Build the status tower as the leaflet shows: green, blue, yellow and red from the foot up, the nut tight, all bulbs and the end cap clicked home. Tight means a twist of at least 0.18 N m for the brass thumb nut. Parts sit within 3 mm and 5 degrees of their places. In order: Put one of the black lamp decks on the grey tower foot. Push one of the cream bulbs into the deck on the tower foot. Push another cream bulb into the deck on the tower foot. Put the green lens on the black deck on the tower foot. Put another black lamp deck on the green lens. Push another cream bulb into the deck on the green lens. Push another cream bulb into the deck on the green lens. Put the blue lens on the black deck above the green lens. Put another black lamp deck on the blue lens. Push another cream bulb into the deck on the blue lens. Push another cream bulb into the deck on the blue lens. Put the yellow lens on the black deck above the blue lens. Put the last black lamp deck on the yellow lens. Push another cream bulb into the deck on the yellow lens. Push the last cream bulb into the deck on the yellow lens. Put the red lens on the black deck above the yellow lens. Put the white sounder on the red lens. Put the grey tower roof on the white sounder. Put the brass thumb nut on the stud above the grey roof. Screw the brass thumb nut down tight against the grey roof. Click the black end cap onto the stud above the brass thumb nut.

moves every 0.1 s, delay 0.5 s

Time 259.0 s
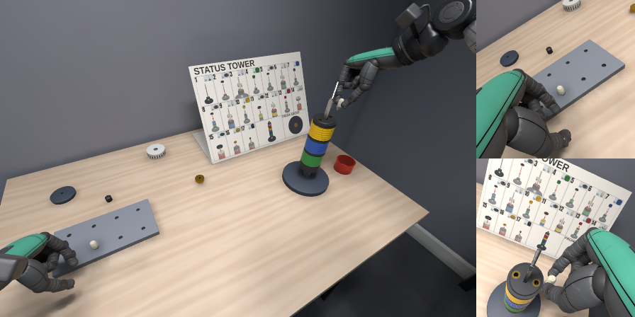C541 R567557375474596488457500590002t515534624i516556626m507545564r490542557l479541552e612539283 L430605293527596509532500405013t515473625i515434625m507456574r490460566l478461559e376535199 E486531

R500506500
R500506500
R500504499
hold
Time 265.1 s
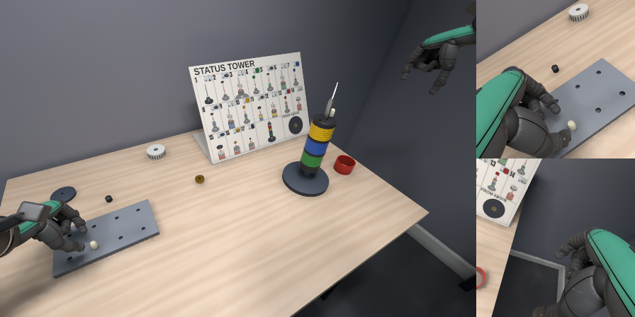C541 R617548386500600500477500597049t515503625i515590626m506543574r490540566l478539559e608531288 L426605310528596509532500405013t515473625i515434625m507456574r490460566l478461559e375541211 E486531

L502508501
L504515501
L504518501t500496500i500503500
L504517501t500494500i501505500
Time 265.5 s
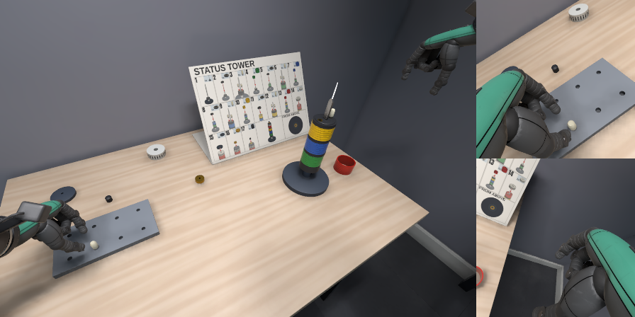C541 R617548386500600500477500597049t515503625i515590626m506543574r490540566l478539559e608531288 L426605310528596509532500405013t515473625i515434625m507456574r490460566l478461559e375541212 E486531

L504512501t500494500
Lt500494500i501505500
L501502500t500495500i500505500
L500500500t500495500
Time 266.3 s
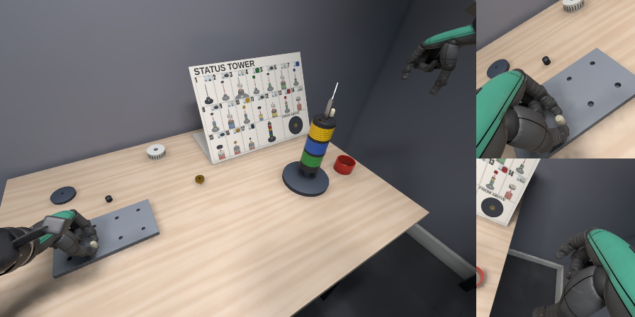C541 R617548386500600500477500597049t515503625i515590626m506543574r490540566l478539559e608531288 L428613311528596509532500405003t515466625i516440625m507456574r490460566l478461559e376544215 E486531

Lt501492498i501507498m500500497r500500497
Lm500500497r500500497l501499498
Lm500500497l501499498
Li501508498m500500497r500500497l500500498
L500496500m500500497r500499497l500500498
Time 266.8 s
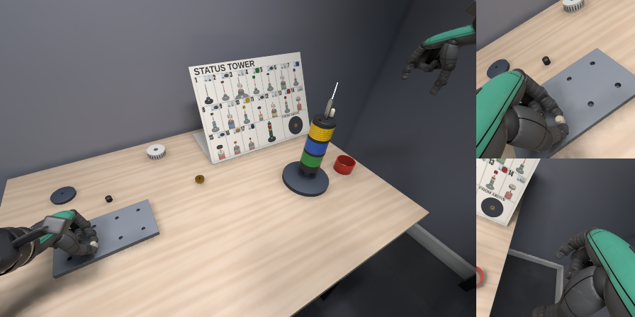C541 R617548386500600500477500597049t515503625i515590626m506543574r490540566l478539559e608531288 L428613311528596509532500405000t515464624i516441625m507456573r490460565l478461559e376544215 E486531

L500491500
L500481501m500500497l500499498
L501470504500498500500
L504459508500495500500r500499499l500499499e499490505
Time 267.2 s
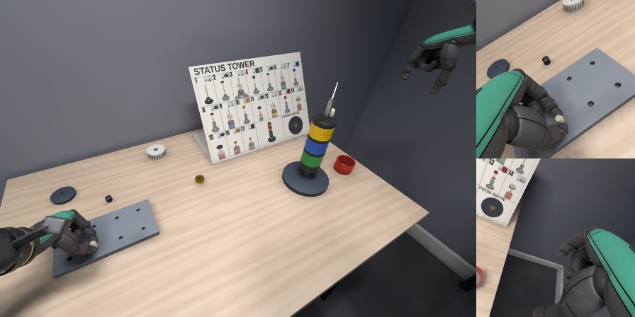C541 R617548386500600500477500597049t515503625i515590626m506543574r490540566l478539559e608531288 L428613311528596509532500405000t515464624i516441625m507456569r490460561l479460555e376544215 E486531

L508453514500491500500e500492516
Re501497499 L512449519500488500500e502494527
L514448523500486500500
L515445525500485500500
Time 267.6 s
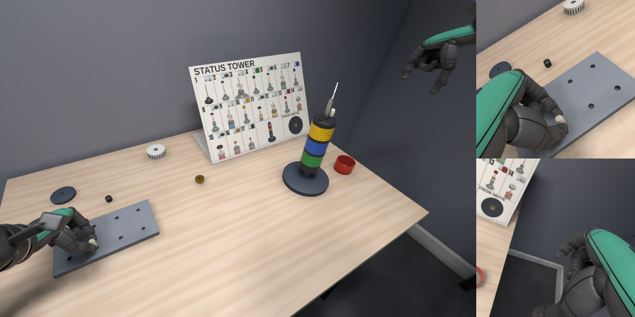C541 R617548386500600500477500597049t515503625i515590626m506543574r490540566l478539559e608531288 L428610311528596509532500405000t515464625i516442625m507456566r490459559l479460553e376543214 E486531

L515445525500485500500
L515447524500485500500
L514450523500486500500e517484545
L512457519500488501500
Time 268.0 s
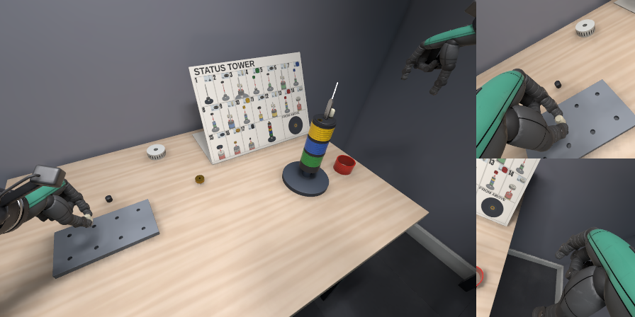C541 R617548386500600500477500597049t515503625i515590626m506543574r490540566l478539559e609531288 L431592316527596512542500409000t515464625i516442625m507456565r490459558l478459552e376540220 E486531

L509468514500491501500
L506481508500494500500
hold
hold
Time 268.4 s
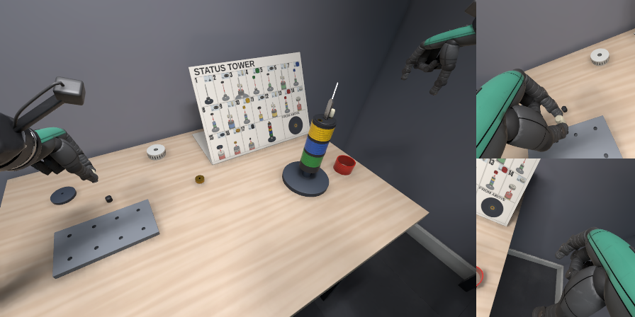C541 R617548386500600500477500597049t515503625i515590626m506543574r490540566l478539559e609531288 L436571326524595518560500420000t515464625i516442625m507456565r490459558l478459552e380538237 E486531

hold
hold
hold
hold
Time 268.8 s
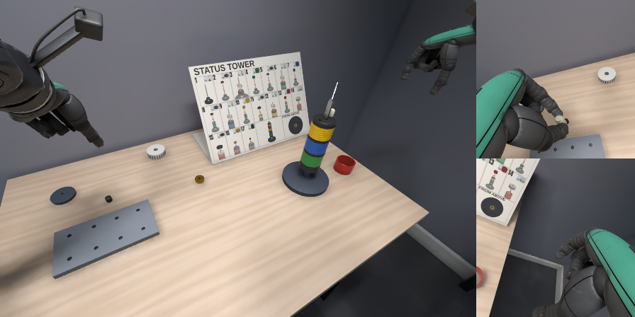C541 R617548386500600500477500597049t515503625i515590626m506543574r490540566l478539559e609531288 L440557332521596521570500429000t515464625i516442625m507456565r490459558l478459552e385533249 E486531

L499500500
hold
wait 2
B501497497
B502487486
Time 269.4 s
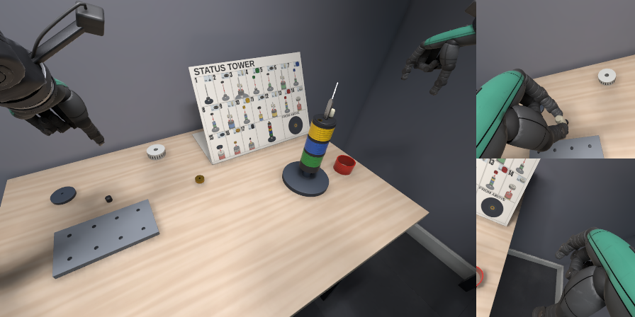C541 R617548386500600500477500597049t515503625i515590626m506543574r490540566l478539559e609531288 L440557332521596521571500429000t515464625i516442625m507456565r490459558l478459552e386532249 E486531

B505472471
B507458457
B508448446
B508440438
B508437435
B508439437
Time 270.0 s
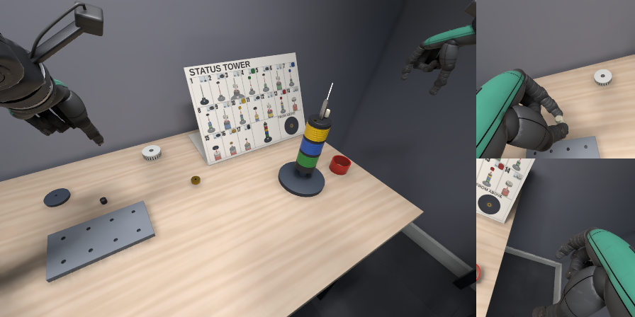C541 R617547387501600500477500597049t515503625i515590626m506543574r490540566l478539559e609531289 L440557332521595521571500429000t515464625i516442625m507456565r490459558l478459552e386532248 E486531

B508446443
L498499498500500500500 B507455452
B506468466
B503483482
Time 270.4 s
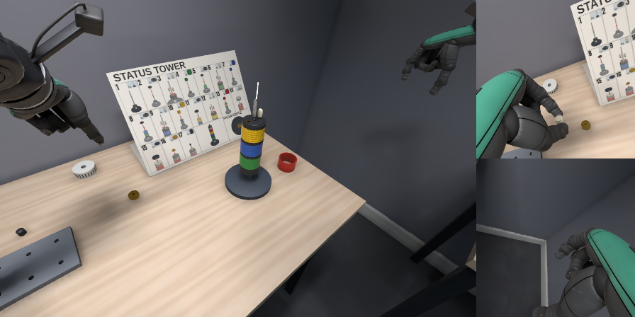C541 R617548386500600500477500597049t515503625i515590626m506543574r490540566l478539559e604531288 L440557332521596521571500429000t515464625i516442625m507456565r490459558l478459552e382532244 E486531

hold
hold
hold
hold
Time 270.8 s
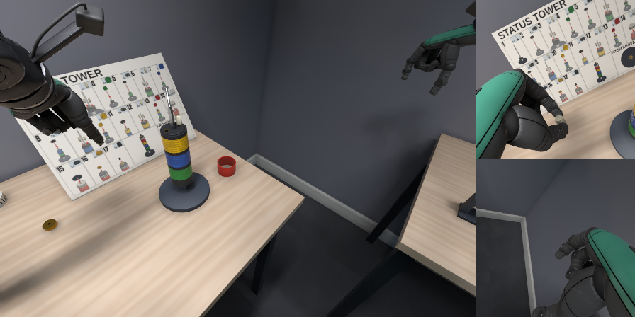C541 R617549386499600500477500597049t515503625i515590626m506543574r490540566l478539559e605531288 L440557332520596520571500429000t515464625i516442625m507456565r490459558l478459552e382532246 E486531

hold
hold
hold
hold
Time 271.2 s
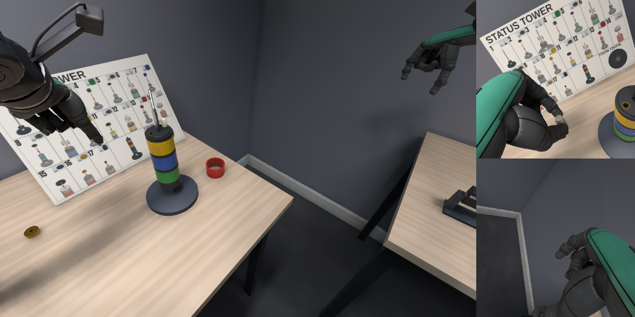C541 R617548386500600500477500597049t515503625i515590626m506543574r490540566l478539559e609531288 L440557332521596521571500429000t515464625i516442625m507456565r490459558l478459552e386532250 E486531

hold
hold
E504501
E523501
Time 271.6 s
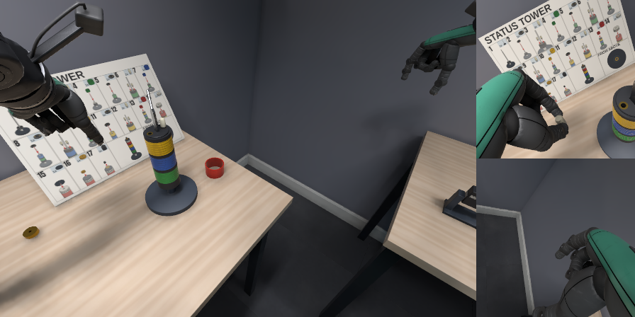C541 R617549386500600500477500597049t515503625i515590626m506543574r490540566l478539559e608531288 L440557332520596521571500429000t515464625i516442625m507456565r490459558l478459552e385532249 E486531

E554502
E588504
E613505
E620505
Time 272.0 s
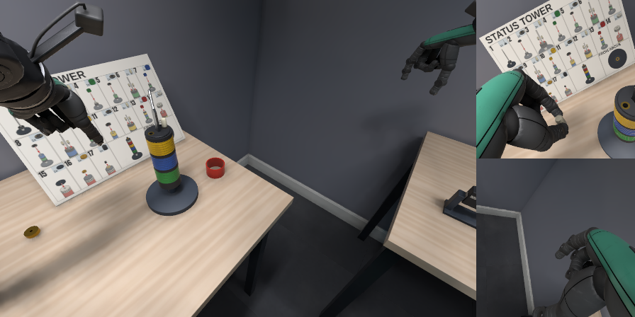C541 R617548386500600500477500597049t515503625i515590626m506543574r490540566l478539559e609531288 L440557332521596521571500429000t515464625i516442625m507456565r490459558l478459552e385532249 E486531

E606504
E574503
hold
hold
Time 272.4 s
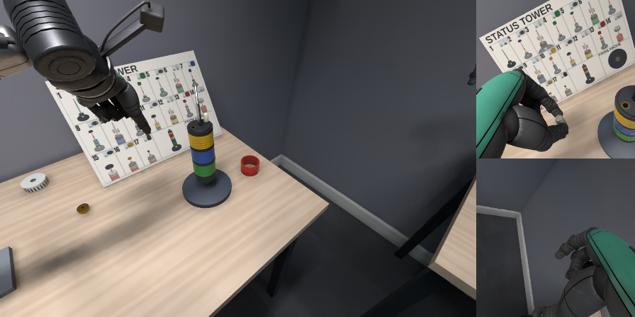C542 R648548358500600500498500600049t515503625i515590626m506543574r490540566l478539559e619530264 L464557343525596516554500416000t515464625i516442625m507456565r490459558l478459552e393532273 E499532

hold
hold
hold
hold
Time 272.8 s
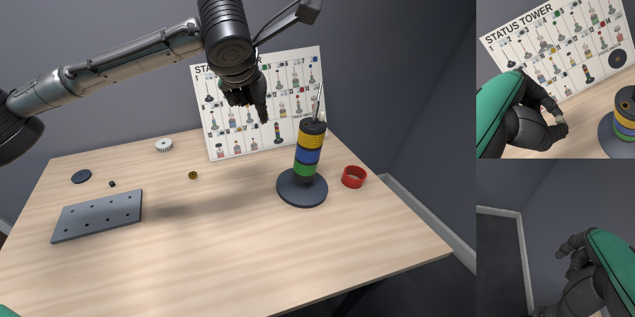C542 R688548290500600500538500593049t515503625i515590626m506543574r490540566l478539559e624530214 L512557348529596505516500401000t515464625i516442625m507456565r490459558l478459552e420532313 E523533

L506498500
L513496500
L524493500
L532493501
L537496502
L536501502
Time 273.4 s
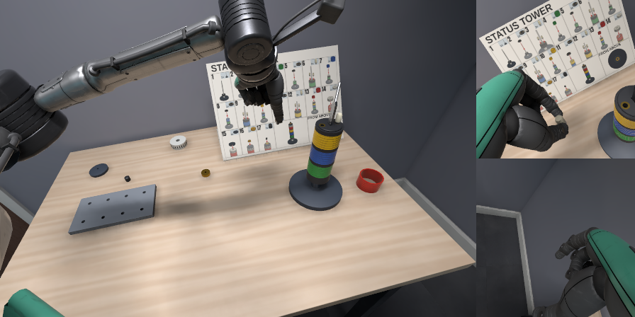C542 R690548283500600500541500591049t515503625i515590626m506543574r490540566l478539559e623531210 L517557348529596504513500401000t515464625i516442625m507456565r490459558l478459552e423532316 E525533

L528504502
L518505502
L508503501
hold
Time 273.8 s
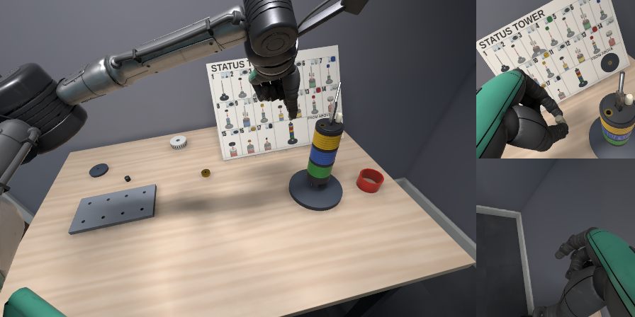C542 R690548283500600500541500591049t515503625i515590626m506543574r490540566l478539559e623531210 L525555348529596504513500401000t515464625i516442625m507456565r490459558l478459552e431531319 E525533

L500500500
Le499496500
hold
hold
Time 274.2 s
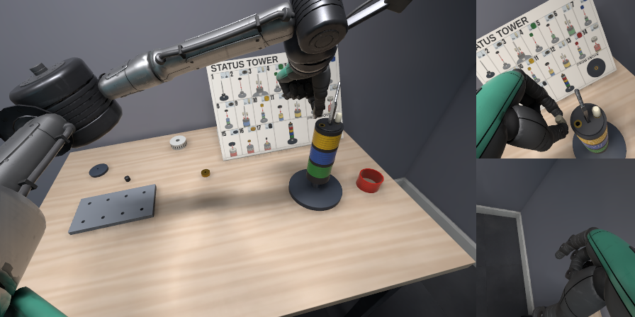C542 R690548283500600500541500591049t515503625i515590626m506543574r490540566l478539559e623531210 L536556349529596503513500401000t515464625i516442625m507456565r490459558l478459552e443531321 E525533

hold
L502501500
L505503500
L508505501
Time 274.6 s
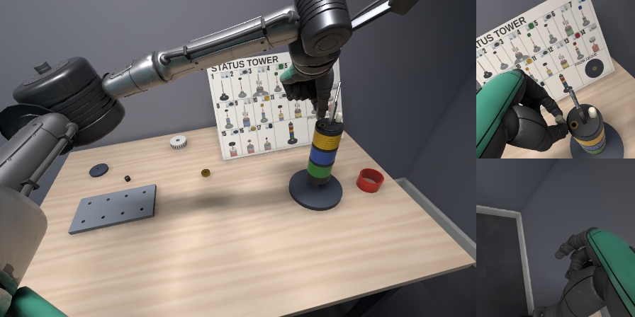C542 R690548283500600500541500591049t515503625i515590626m506543574r490540566l478539559e623530210 L537556349529596504513500401000t515464625i516442625m507456565r490459558l478459552e443531321 E525533

L508505501
L505505501
L502505500
L500506500
L500506500
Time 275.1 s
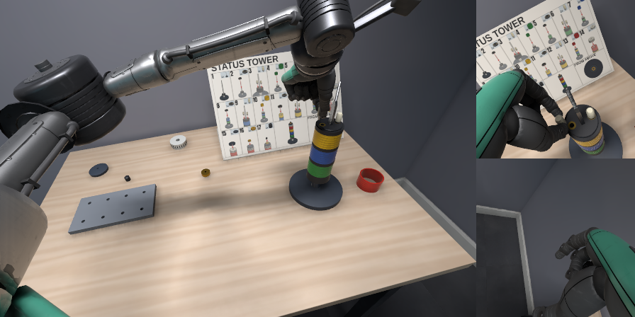C542 R690548283500600500541500591049t515503625i515590626m506543574r490540566l478539559e623530210 L539557349529596504513500401000t515464625i516442625m507456565r490459558l478459552e444531321 E525533

L500505500
L500504500
hold
hold
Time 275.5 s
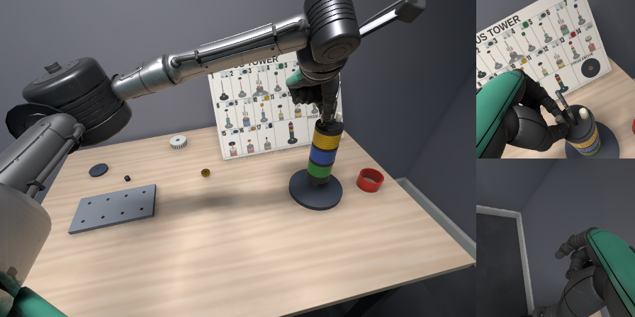C542 R690548283500600500541500591049t515503625i515590626m506543574r490540566l478539559e623530210 L540559350529596503513500401000t515464625i516442625m507456565r490459558l478459552e446532321 E525533

hold
L499500499t500490497i502510497r499499500
L500501499t501483494i503517493
L500502500t502476490i504523489
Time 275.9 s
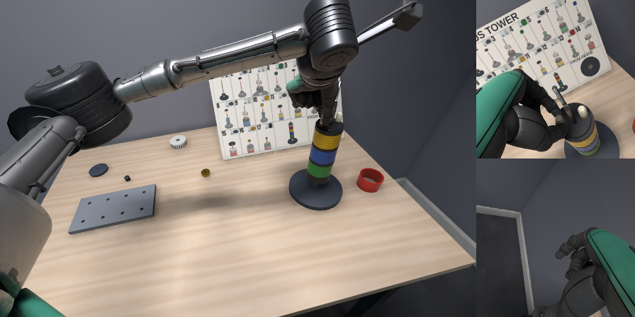C542 R690548283500600500541500591049t515503625i515590626m506543574r490540566l478539559e623530210 L541561350529596504513500401000t515464625i516442625m507456565r490459558l478459552e446533321 E525533

L500504500i504523489m500499499r500499499l500500499
L499504500t503476490m500499498
L499505500r500499498l500499499
L500507500
L500508500
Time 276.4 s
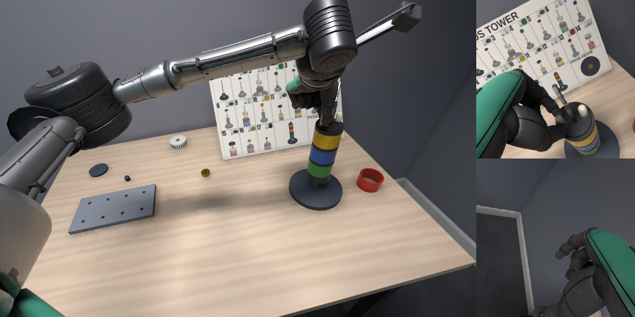C542 R690548283500600500541500591049t515503625i515590626m506543574r490540566l478539559e623530210 L540561350529596504513500401000t515464625i516442625m507456565r490458558l478459552e445533321 E525533

L500510500
L500511500
L500511500
L500511501t505477491
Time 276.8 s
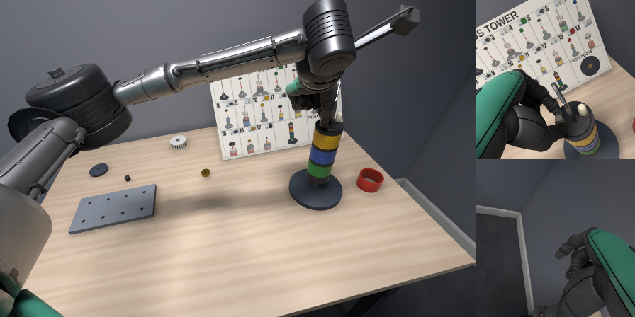C542 R690548283500600500541500591049t515503625i515590626m506543574r490540566l478539559e623530210 L540562350529595504513500401000t514463624i518443625m507455563r490457557l478459551e445533321 E525533

L500511501
Lt504483494i502518493
L500509500t501494498i500506498
L500507500t499500500i499499500
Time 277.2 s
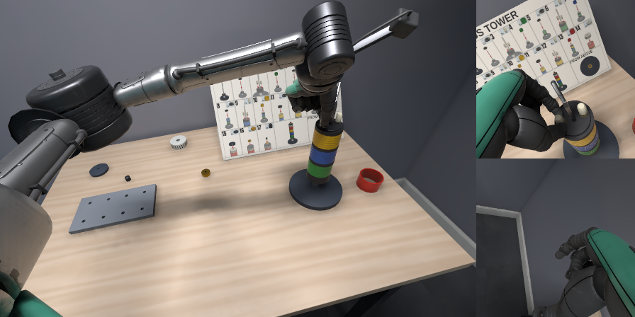C542 R690548283500600500541500591049t515503625i515590626m506543574r490540566l478539559e623531211 L541563350530595504513501401000t514462624i518442625m507455563r490457556l478458551e445534321 E525533

L501504501t499501500i499499500
L501501501t499502500i500499500
L500499501t499503500i500499500
L500497500t500504500i500497500
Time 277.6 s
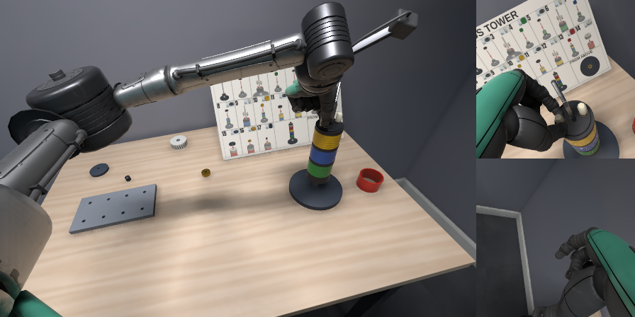C542 R690548283500600500541500591049t515503625i515590626m506543574r490540566l478539559e623531211 L541563350530595505513501401000t515463624i518442625m507455563r490457556l478458551e445534321 E525533

Lt500503500
Lt500503500i499499500m500501502r500501502l500501501
Lm500501506r500502503l501502503
Li498500500r500502507l501502506
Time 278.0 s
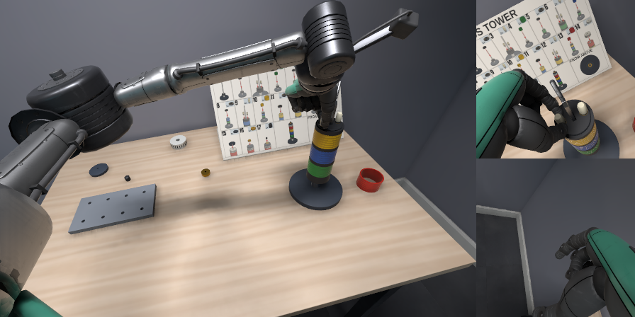C542 R690548283500600500541500591049t515503625i515590626m506543574r490540566l478539559e623530210 L540563350529596504513500401001t515464624i518440626m507455563r490457556l478458551e445534321 E525533

Lt501501500m499500506r500500504l500501504
R497502502 L500497500m499500502r500501503l500500502
R491505506500499501500 L499493500m500500502r500500502l500500502
R481510513501497502500 L495486500m500500502
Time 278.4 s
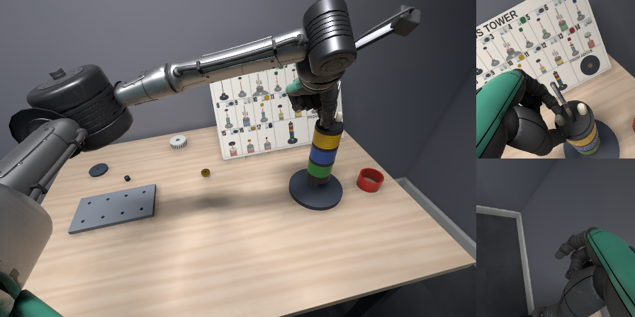C542 R690548283500600500541500591049t515503625i515590626m506543574r490540566l478539559e623530210 L540562350529596504513500401006t514468624i517437626m507455563r490457556l478458551e445534321 E525533

R470516520501496504500 L487481499r500500502
R462521525501495505500 L476482501t500506500i500494500m500500502r500500502l501500501e479492498
R458523528501495505500 L465490506t500511500i500489500m500500502l501500501e466495495
R456523529501495505500 L457502514500499500500t500516500i500484500m500500502r500501501
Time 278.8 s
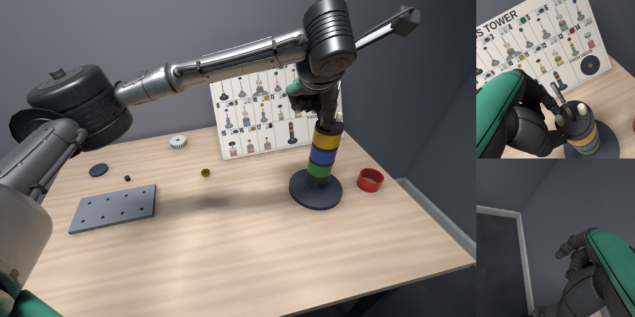C542 R690548283500600500541500591049t515503625i515590626m506543574r490540566l478539559e623531210 L540562350529596504513500401007t515469624i516437626m506456570r490459562l478460556e446534321 E525533

R455524530501495506500 L454513521500498500500t500518500i499482500r500501501l500501501
R456525530501494506500 L454521525t500518500i499483500
R457525531501494506500 L455524527500498500500t500512500
R457524530501495506500 L455524528500498500500
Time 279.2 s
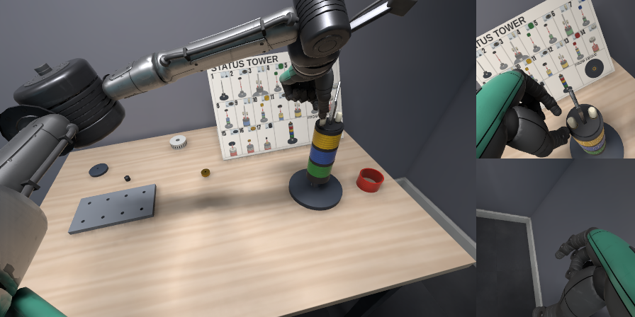C542 R679554291496600501537501593049t515503625i515590626m506543574r490540566l478539559e623535208 L536556350529596504513500401009t515470624i516436626m506456572r490459564l478460558e441531320 E525533

R456524530502495505500e498509511 L455525528500498500500e466505483
R456523529502495505500e497510511 L455524528500498500500
R457524529501494505500e496510516 L454524528500498500500
R457525530501494506500 L454524528500498500500
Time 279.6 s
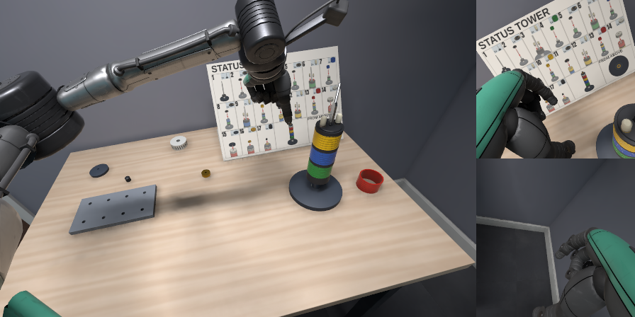C542 R662564303489599501530502595049t515503625i515590626m506543574r490540566l478539559e623540208 L519560357529596505515500401039t515490624i515415626m506456574r490460566l479461559e426534317 E525533

R457524531502495506500 L455524528500498500500
R456524530502495505500 L455524527501498500500
R457524529501495505500 L455524527501498500500
R457523529501495505500 L454524527500497499500
